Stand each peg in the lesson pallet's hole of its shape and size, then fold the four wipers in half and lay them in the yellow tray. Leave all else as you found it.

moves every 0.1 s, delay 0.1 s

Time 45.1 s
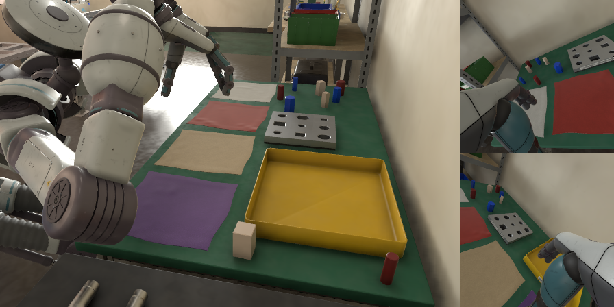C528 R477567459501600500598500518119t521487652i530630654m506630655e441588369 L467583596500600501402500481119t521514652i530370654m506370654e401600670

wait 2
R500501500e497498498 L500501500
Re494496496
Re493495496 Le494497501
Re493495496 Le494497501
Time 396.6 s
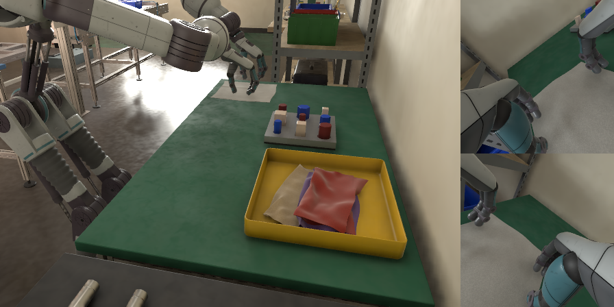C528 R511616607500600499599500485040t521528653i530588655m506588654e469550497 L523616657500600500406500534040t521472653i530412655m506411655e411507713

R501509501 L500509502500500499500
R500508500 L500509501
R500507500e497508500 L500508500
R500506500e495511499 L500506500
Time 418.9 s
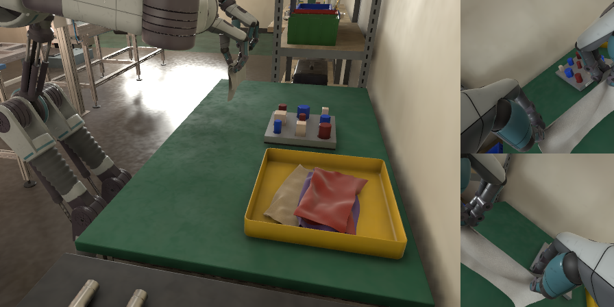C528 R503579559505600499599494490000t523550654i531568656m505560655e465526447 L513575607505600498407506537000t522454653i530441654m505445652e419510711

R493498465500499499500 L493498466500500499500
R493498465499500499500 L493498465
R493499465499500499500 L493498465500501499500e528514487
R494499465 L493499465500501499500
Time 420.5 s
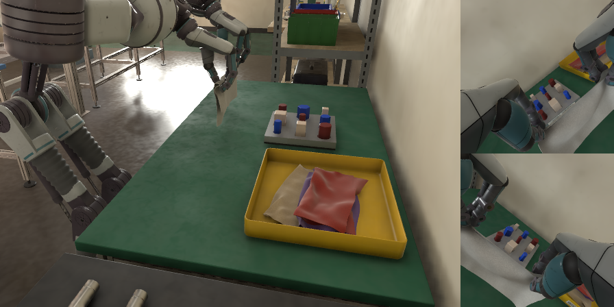C528 R492578501512599497599488492000t523550654i531568656m505560655e422519394 L503574548512599497408512537000t521454653i530441654m505445652e468537675

R494500464500500499500e459505476 L493500465501500498500e526513463
R494499465500500498500 L494499465e525513462
R493500464 L494500464500501498500e522512462
R494500464500500499500 L494500465e520511462
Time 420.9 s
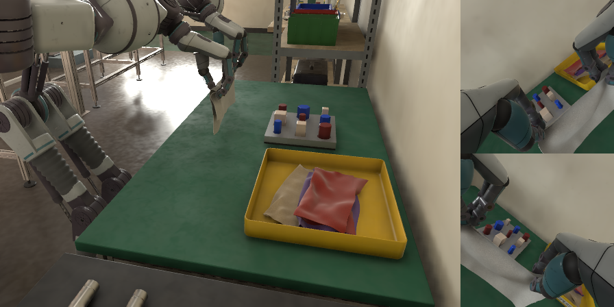C528 R490578486514599496599486492000t523550654i531568656m505560655e405520385 L500574533514599497408514538000t521454653i530441654m505445652e478543659

R496500465500500499500 L495500465e519509462
R497500465500500499500 L496500465500500499500e518508461
R498500465500499498500 L498500465500500498500e517507461
R499500464 L499500465500500498500e515506462
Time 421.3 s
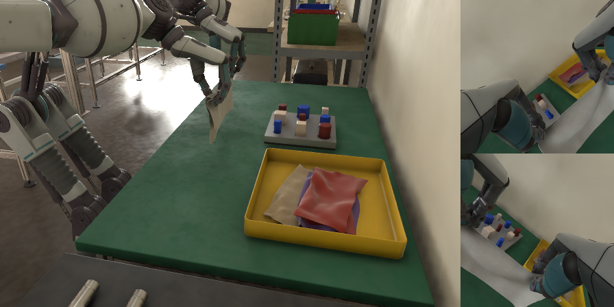C528 R488578471516599496598484492000t523550654i531568656m505560655e389518379 L499574519516599496409516538000t521454653i530441654m505445652e485546643

R500500464500500499500 L500500465500500498500e513505462
R502499464500500498500 L501499465e511504463
R503500465 L502500465500500499500e511504464
R503500465499500499500 L503500465500500498500e510503465
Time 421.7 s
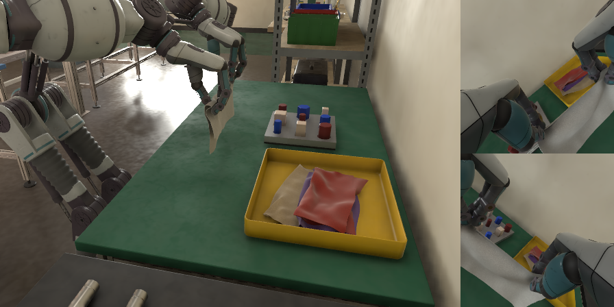C528 R489578456517598496598482493000t523550654i531568656m505560655e374515376 L499574504517598496409517538000t521454653i530441654m505445652e490548626

R503500466499500499500 L503500466e508503467
R503499468500500498500 L503500469e506501469
R503500471 L503500473499501499500e504501474
R502500475500500499500 L503499476499501498500e503500478
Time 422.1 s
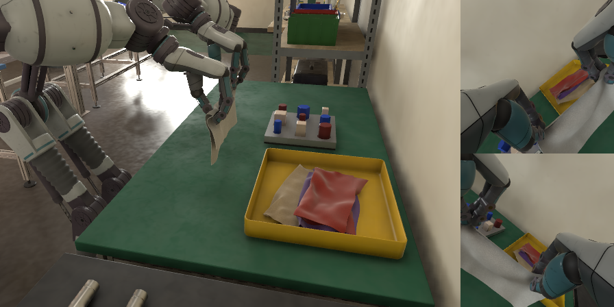C528 R490578443519598496598481493000t523550654i531568656m505560655e365514375 L501574491519598496409519538000t521454653i530441654m505445652e493549613

R502500479 L502500480e502500481
R502499484500500499500 L502500484
R502500487500500499500 L501501489
R501500491 L500500492
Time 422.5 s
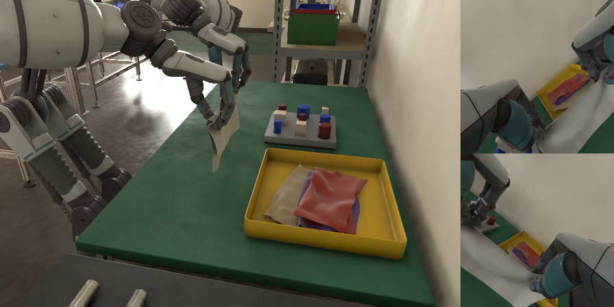C528 R491578436520598496598480493000t523550654i531568656m505560655e360513374 L502574483520598496410520538000t521454653i530441654m505445652e494549606

R500500496 L500500496
R500500499
hold
hold
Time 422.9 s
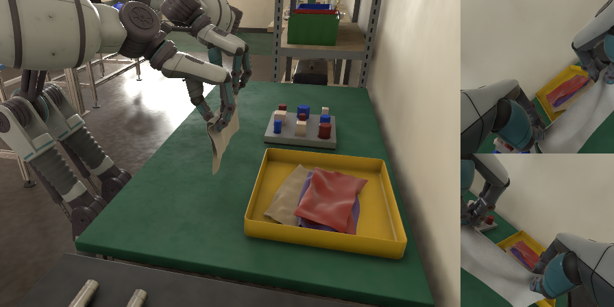C528 R491578435520598495598480493000t523550654i531568656m505560655e359513374 L502574482520598495410520539000t521454653i530441654m505445652e494549605

hold
hold
hold
hold
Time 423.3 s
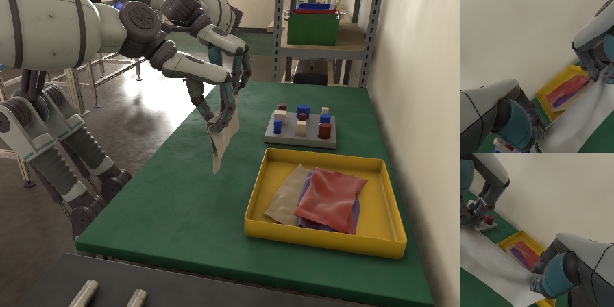C528 R491578435520598495598480493000t523550654i531568656m505560655e359513374 L502574482520598495410520539000t521454653i530441654m505445652e494549605

hold
hold
R500500499 L501500500
R502500498 L502500498500500499500
R504500496 L504499496
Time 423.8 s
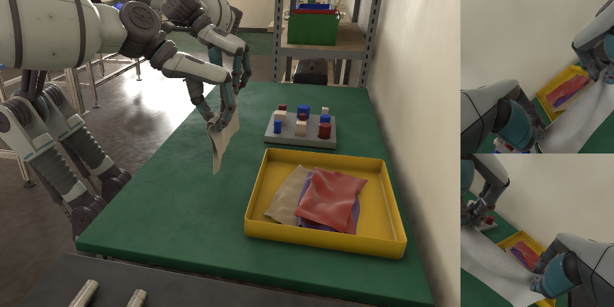C528 R491578434520598495598480493000t523550654i531568656m505560655e359513374 L502574482520598495410521538000t521454653i530441654m505445652e494549605

R507500493500500499500 L507499494500500499500
R509499491499500498500 L509499492500500499500
R511499489 L511500489500500498500
R513499487500500498500 L513500487e502496491
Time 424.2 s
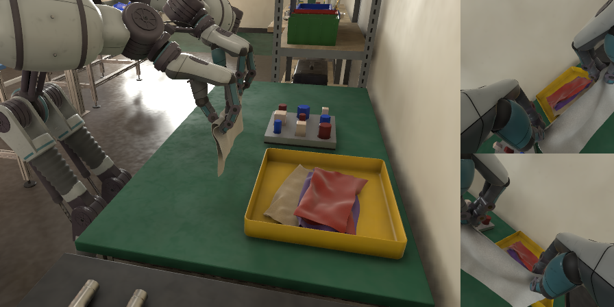C528 R495577431521598495597478493000t523550654i531568656m505560655e360513374 L506574479522597495410522538000t521454653i530441654m505445652e494548602

R516500484500500498500 L516500485499500498500e502495490
R518500482499500497500 L519499483499500497500e502496489
R520500481499500497500 L520499482499500497500e501497487
R522500481499501497500 L522498481499500497500e501497487
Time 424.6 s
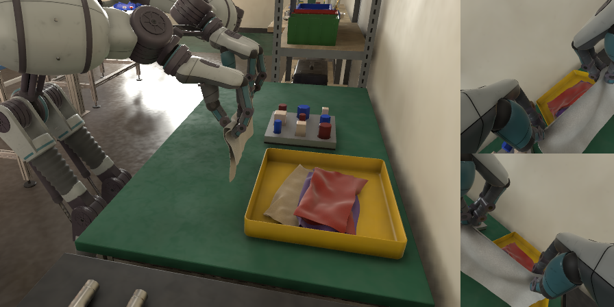C528 R503577424525597494597475494000t523550654i531568656m505560655e363514374 L513574472525597495411525538000t521454653i530441654m505445652e495547597

R523500482499501497500 L523499482499500497500e501496488
R523500483499500497500 L524500482499500497500e501497489
R524500483499500497500 L525500484499500497500e501497490
R525501484499500497500 L525500485498500497500e501497491
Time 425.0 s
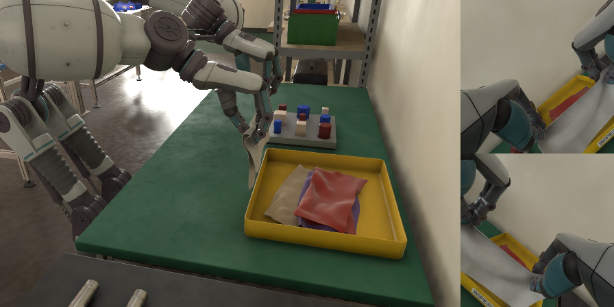C528 R513577417528596493596472493000t523550654i531568656m505560655e368514375 L523574464528596494412528538000t521454653i530441654m505445652e495545591

R525501486499500496500 L525501486498500496500e500498491
R526501487 L527501487e500498491
R526502487499500497500 L527501487499500497500e500497491
R526503487499500497500 L527501488499500497500e500497491
